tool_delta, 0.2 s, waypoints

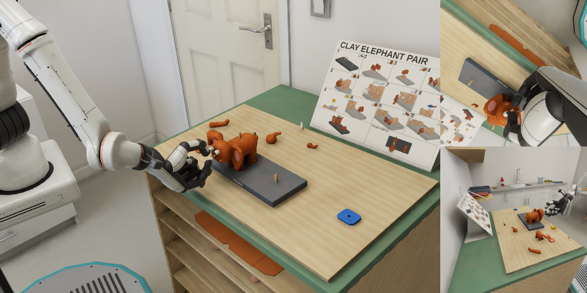R -97 610 964, 77 0 64, 0 100 0, 3, tips 24 49 155, 26 84 157, 9 62 97, -14 59 85, -31 57 78. Base. Camera 730, -6 52 85, 99 11 0

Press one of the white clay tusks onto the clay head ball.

R501500485500500500499t500501499i500500500m500500508r500497505l501498506 B500500500
